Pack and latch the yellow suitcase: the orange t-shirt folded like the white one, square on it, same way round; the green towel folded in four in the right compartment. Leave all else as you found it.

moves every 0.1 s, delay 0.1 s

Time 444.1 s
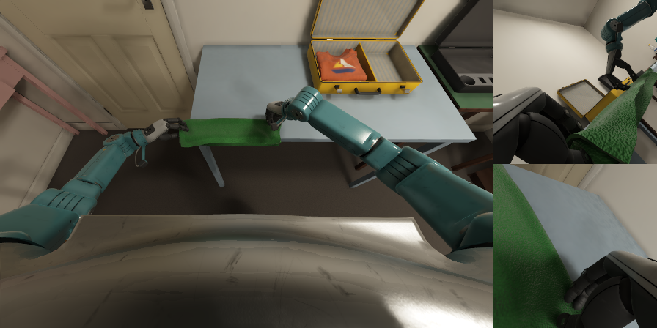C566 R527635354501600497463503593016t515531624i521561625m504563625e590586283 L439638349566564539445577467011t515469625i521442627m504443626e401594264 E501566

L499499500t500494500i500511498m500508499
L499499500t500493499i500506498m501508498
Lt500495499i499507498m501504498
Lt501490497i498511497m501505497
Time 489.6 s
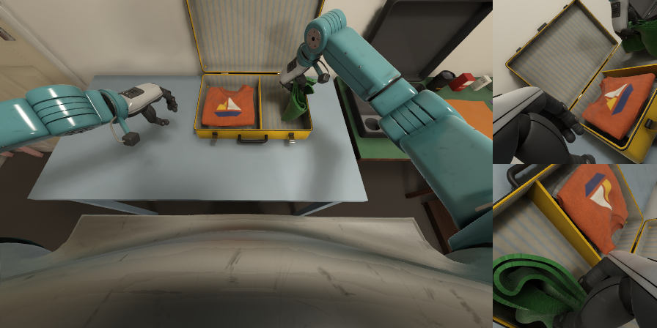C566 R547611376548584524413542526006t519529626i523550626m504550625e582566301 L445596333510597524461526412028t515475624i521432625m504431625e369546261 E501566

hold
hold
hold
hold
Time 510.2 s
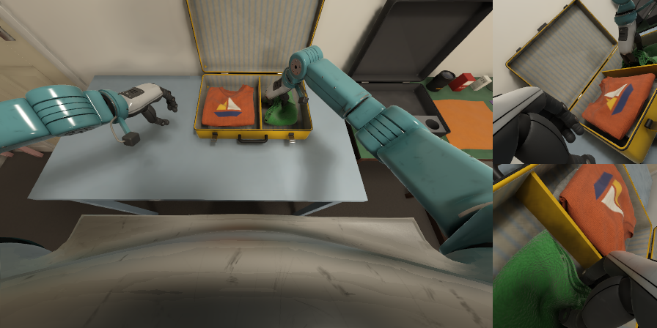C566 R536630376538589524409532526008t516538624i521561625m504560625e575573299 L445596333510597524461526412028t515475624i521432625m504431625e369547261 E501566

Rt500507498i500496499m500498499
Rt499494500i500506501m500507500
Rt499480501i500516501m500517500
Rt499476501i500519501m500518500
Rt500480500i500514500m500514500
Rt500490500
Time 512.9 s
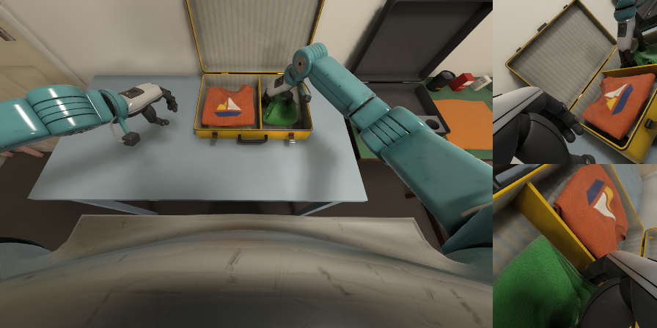C566 R535627375534591524407528525054t515512624i521582626m504581625e577574299 L445596333510597524461526412028t515475624i521432625m504431625e369547261 E501566

hold
hold
hold
R499498500500500501500
R497495500500500502500
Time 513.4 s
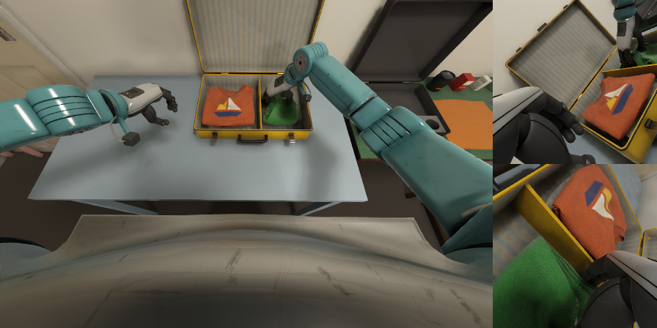C566 R535626375534591524407527525054t515512624i521582626m504581625e577573299 L445596333510597524461526412028t515475624i521432625m504431625e369547261 E501566

R496491500500500503500e504496502
R495489500500500503500
R495486499500500504500
R496483498500500505500
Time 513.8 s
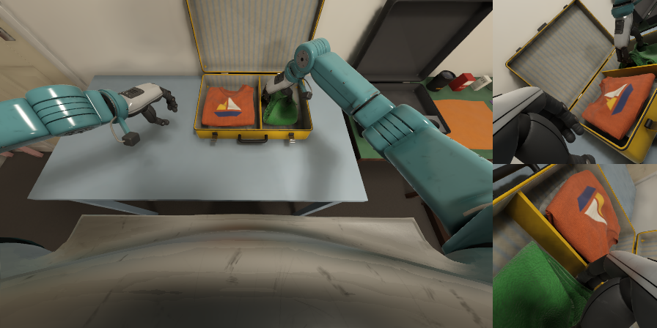C566 R533623375530592524406524525054t515512624i521582626m504581625e578572299 L445596333510597524461526412028t515475624i521432625m504431625e369546261 E501566

R498482496500500507500
R499482495500500508500
R499483494500500508500
R500483494500500508500
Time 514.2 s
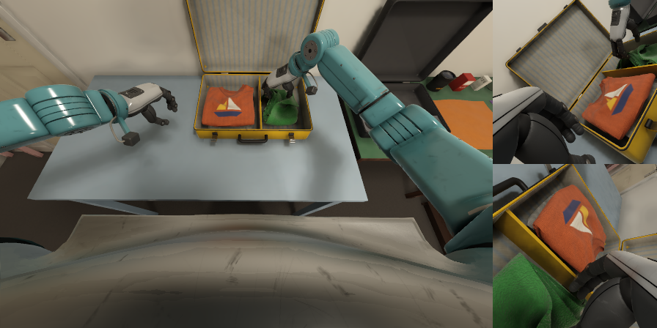C566 R532616374522594525405515525054t515512624i521582626m504581625e582572298 L445596333510597524460526412028t515475624i521432625m504431625e369546261 E501566

R502484493500500509500
R504485492500500509500
R507486491500500509500
R509487491500500508500
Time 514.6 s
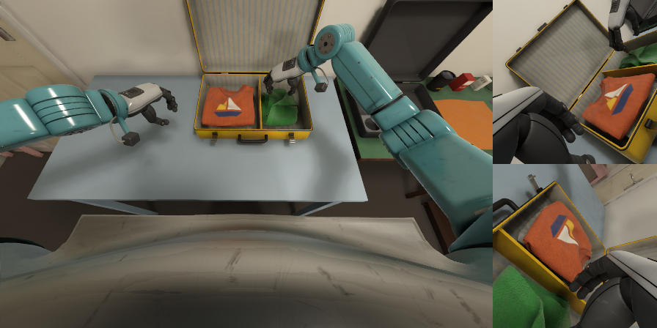C566 R532609371510596525403503526054t515512624i521582626m504581625e587573295 L445596333510597524461526412028t515475624i521432625m504431625e369546261 E501566

R511488491500500507500
R511489491500500507500
R510490492500500506500
R509491493500500505500
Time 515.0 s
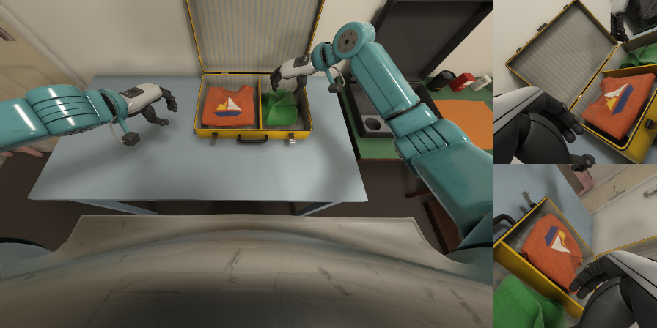C566 R536603366498597525404491526054t515512624i521582626m504581625e595575290 L445596333510597524461526412028t515475624i521432625m504431625e369546261 E501566

R508494495499500504500
R505496496
R503498498500500501500
hold
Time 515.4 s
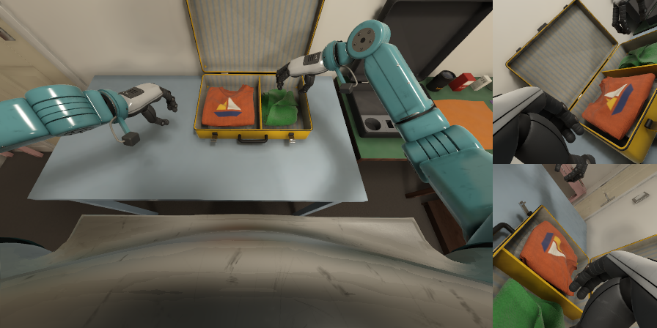C566 R539601364494597525404487526054t515512624i521582626m504581625e597575288 L445596333510597524461526412028t515475624i521432625m504431625e369546261 E501566

hold
hold
R501502500499502501500t500505500i500495500m500495500
R502504499499504502500
R505507498499507504500t500505500i500495500m500495500
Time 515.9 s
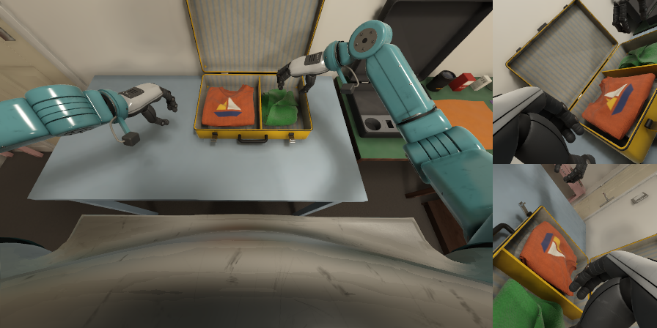C566 R539601364493597525405486527052t515513625i521581626m504580625e598575288 L445596333510597524461526412028t515475624i521432625m504431625e369546261 E501566

R506508498499509505500t500504500i500495500m500495500
R507510498499511506500t500504500i500495500m500495500
R508511498499513507500t500504500i500494500m500495500
R508512497499514507500t500504500i500494500m500495500
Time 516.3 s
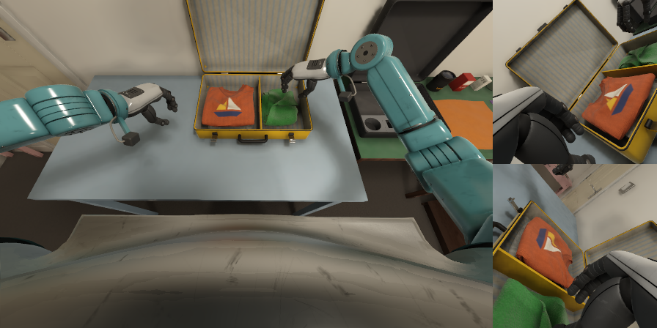C566 R541604364490596524410481538040t515519625i521574626m504573625e600578283 L445596333510597524460526412028t515475624i521432625m504431625e369546261 E501566

R507512498499514507500t500504500i500494500m500495500
R507512498498514507500t500505500i500494500m500495500
R506511498498514507500t500505500i500494500m500495500
R506510498498514507500t500505500i500494500m500495500
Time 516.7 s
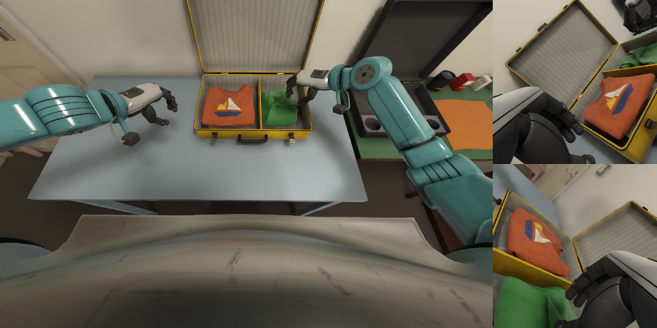C566 R544609363485596525422473556028t516524625i521566626m504567625e602583276 L445596333510597524461526412028t515475624i521432625m504431625e369546261 E501566

R505510499499514507500t500505500i500494500m500495500
R505511499499514507500t500505500i500494500m500495500
R504513499500513506500t499505500i500494500m500495500
R504517500502514505500t499505500i500494500m500495500
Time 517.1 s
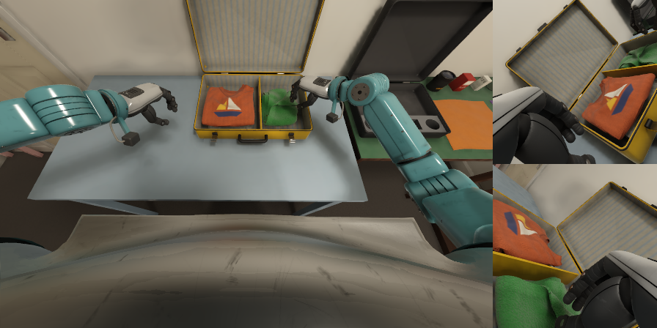C566 R546613362480594526438467571015t516530625i521559626m504561626e603588270 L445596333510597524461526412028t515475624i521432625m504431625e369546261 E501566

R504520501504514504500t500506500i500493500m500495500
R504519502504513502500t500506500m500495500
R503515503503511501500t500506500m500494500
R502511503503509501500t500506500
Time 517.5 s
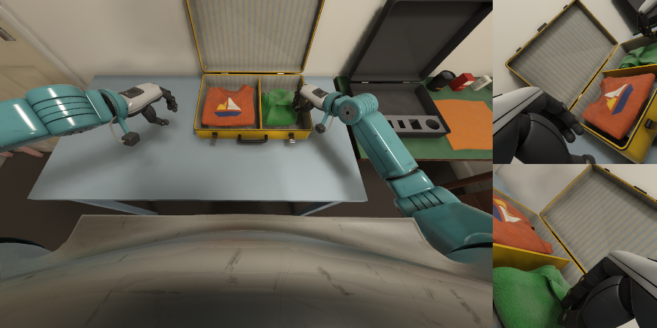C566 R548621363481592534455461580002t515536625i521552626m504554626e599595263 L445596333510597524461526412028t515475624i521432625m504431625e369546261 E501566

R501508502502507501500t500503499i500498499m500499499
R500506501501504501500t500506498i500496499m500498499
R500506501
R500508503501501500500
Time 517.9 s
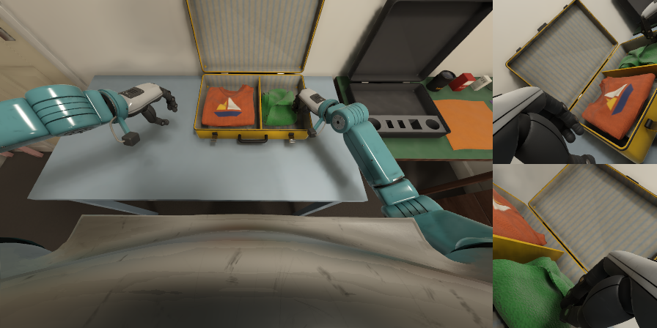C566 R549624364483591538464458583000t515540624i521551626m504551625e594599260 L445596333510597524461526412028t515475624i521432625m504431625e369546261 E501566

R498509504501501500500i499497499
R497509507501502500500t501504499
R496507511501502500500t501506498i499493497m500499499
R495505514t501511496i499490496m500497498
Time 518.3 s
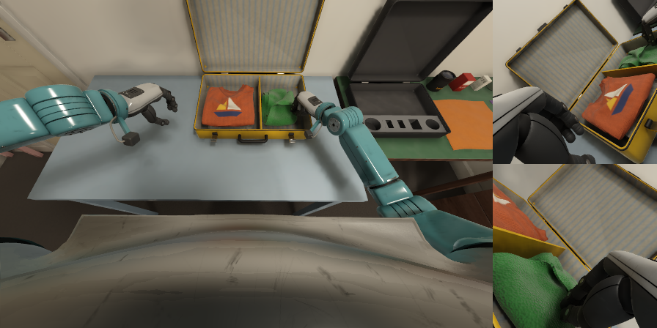C566 R548628366483590540465457583000t515541624i521551626m504550625e592600260 L445596333510597524461526412028t515475624i521432625m504431625e369546261 E501566

R493502514t502514495i499489495
R492499514m500497499
R492499514
R492499514
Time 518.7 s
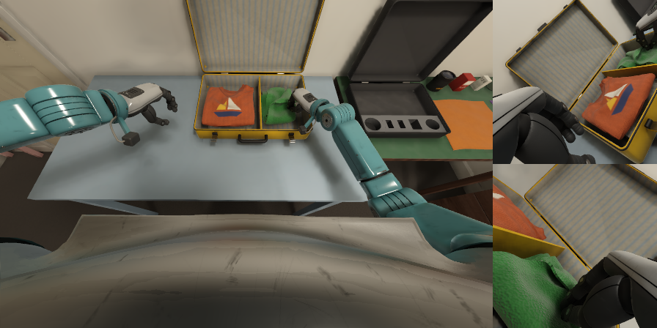C566 R546629371484590540466456583000t514542624i521549625m504549624e588599265 L445596333510597524461526412028t515475624i521432625m504431625e369546261 E501566

R492499513
R491499513
R491499513
R491498513
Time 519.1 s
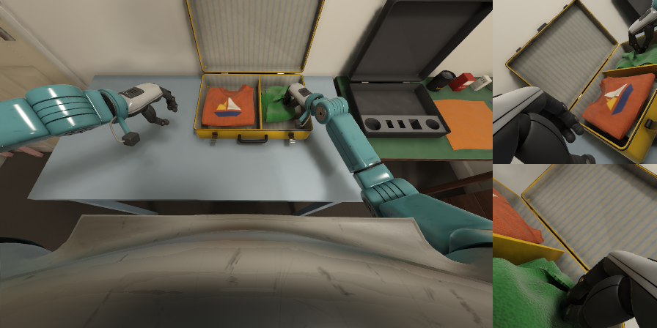C566 R542629377484590540466456583000t514542624i522549625m504549625e584598270 L445596333510597524461526412028t515475624i521432625m504431625e369546261 E501566

R491498513
R491497513
R490497512
R490495511
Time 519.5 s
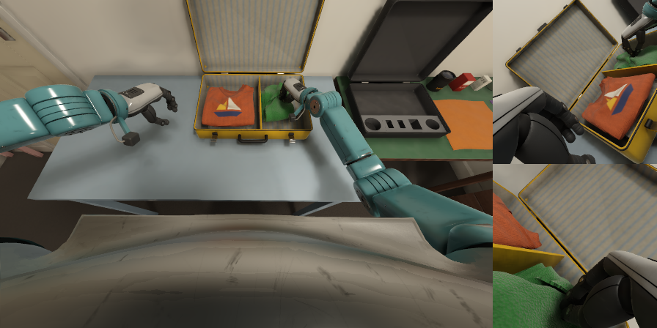C566 R538628383484590540466456583000t514542624i522549625m504549625e580596276 L445596333510597524461526412028t515475624i521432625m504431625e369546261 E501566

R490494511
R491494511
R490494511
R490495511
